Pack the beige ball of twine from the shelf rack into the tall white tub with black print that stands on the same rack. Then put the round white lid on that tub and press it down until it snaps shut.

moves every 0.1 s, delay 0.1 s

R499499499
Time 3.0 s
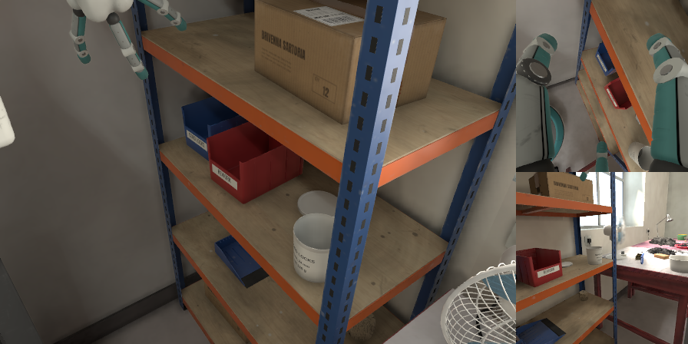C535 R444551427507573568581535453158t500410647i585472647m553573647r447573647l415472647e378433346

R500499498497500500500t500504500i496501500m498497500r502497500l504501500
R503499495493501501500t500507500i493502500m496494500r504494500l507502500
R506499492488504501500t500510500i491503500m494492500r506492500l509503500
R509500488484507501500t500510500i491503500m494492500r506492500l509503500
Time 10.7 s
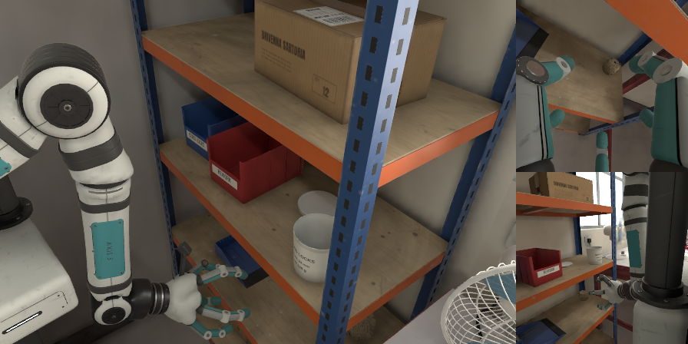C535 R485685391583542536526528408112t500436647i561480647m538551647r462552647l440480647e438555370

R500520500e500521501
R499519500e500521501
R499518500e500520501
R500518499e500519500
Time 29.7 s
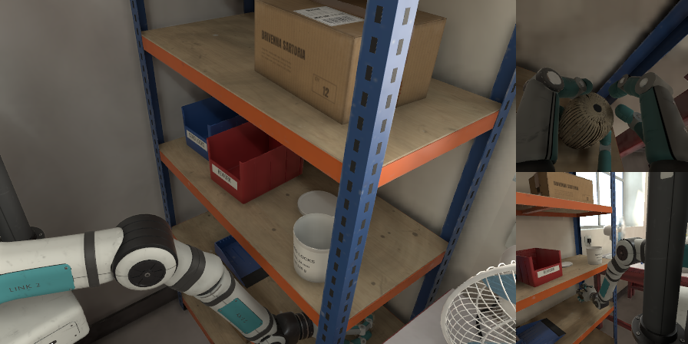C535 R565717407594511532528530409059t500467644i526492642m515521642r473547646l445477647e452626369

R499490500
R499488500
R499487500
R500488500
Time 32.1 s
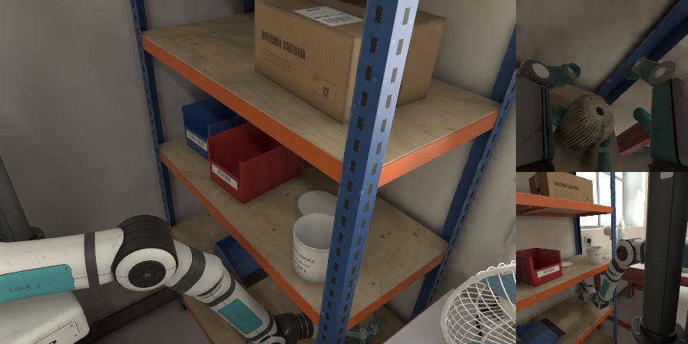C535 R565718407594511532528530409095t500446646i551483646m531543646r469550646l447478646e452626369

Rr497481498l507518498
Rr497480498l508519498
Rr497479498l509519498
Rr497478498l510519498
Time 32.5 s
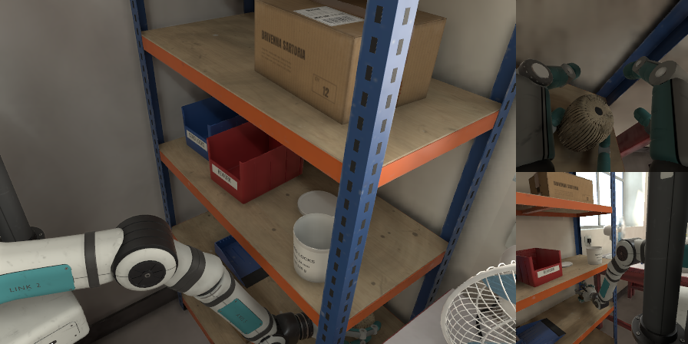C535 R565718407594511532528530409096t500445647i552483646m532544646r468551646l444480646e452626369

Rr497477498l511520497
Rt500497500i503499500m502503500r495478498l509519498
Rl510520498
Rt500497500r495477498
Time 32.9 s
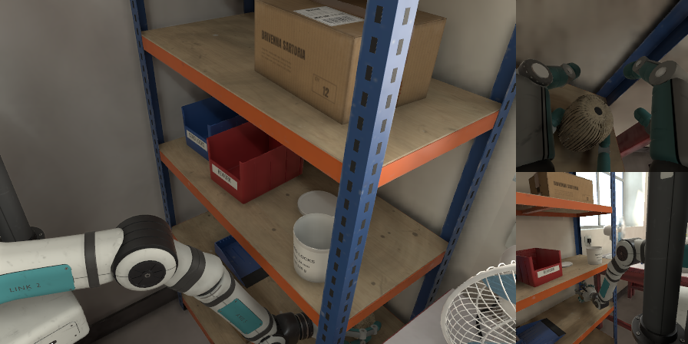C535 R565718407594511532528530409097t500445647i552483646m533545646r468551646l443480646e452626369

Rr495476498
Rt500497500i503499500m501502500r494477498l510520497
Rt500497500i504499500m502503500r494478498l509520497
Rr494477497l509521497
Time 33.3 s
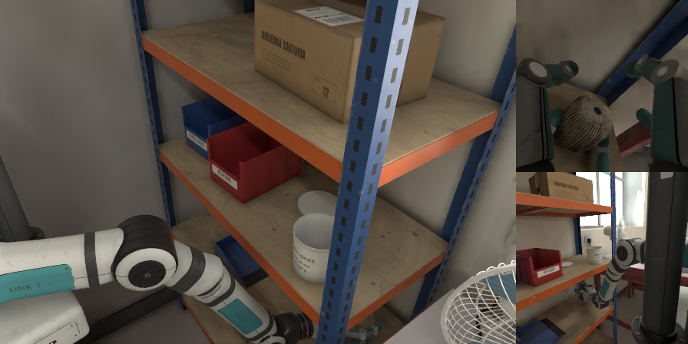C535 R565718407594511532528530409102t500442647i555482646m534547646r465551647l442480647e452626369

hold
Rt500498500i502499500m501502500r494478497l509521497
Rt500496500i503499500m502502500r494479498l508520498
Rt500497500m502502500r494479498
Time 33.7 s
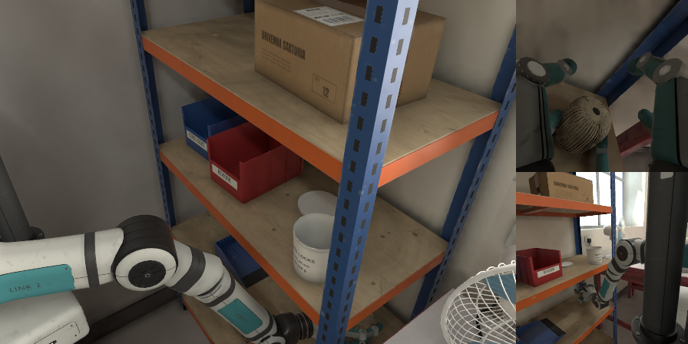C535 R565718407594511532528530409107t500439646i558481646m536549646r463551647l440480646e452626369

hold
Rt500499500i502500500m501502500r494480498l508520498
Rt500497500i504499500m502503500r493482498l506519499
Rt500497500i503499500r493483498
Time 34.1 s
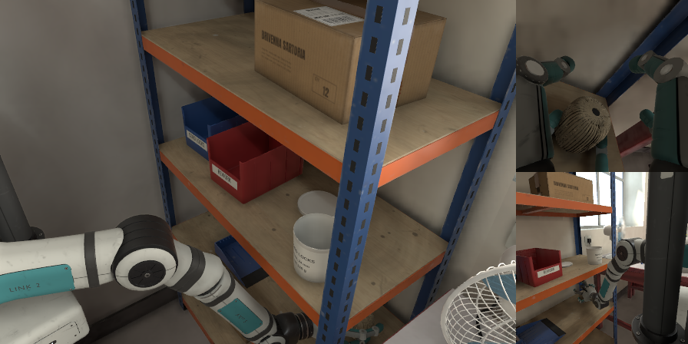C535 R565718407594511532528530409111t500436647i561480646m538552646r462551647l439480646e452626369

Rl506519499
Rr493484499l506518499
hold
R499499499t500499500i501500500r493485499l506517499
